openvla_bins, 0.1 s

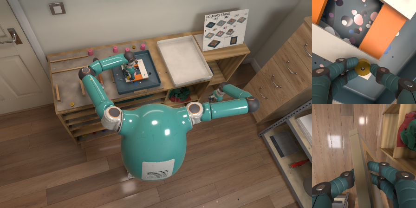R 442 -13 1757, -13 45 88, -38 -85 38, 8, tips 0 -14 144, 12 13 146, -12 11 145. L -202 -197 1662, -13 46 88, 72 65 -24, 17, tips 0 17 145, 12 -17 146, -12 -17 146. Base. Camera 1476, 13 -45 -88

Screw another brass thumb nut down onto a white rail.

128 128 128 128 128 128 1 128 128 128 128 128 128 128 128 128 128 129 128 123 147 166 6 128 128 128 128 128 128 128 128 128 128 128 128
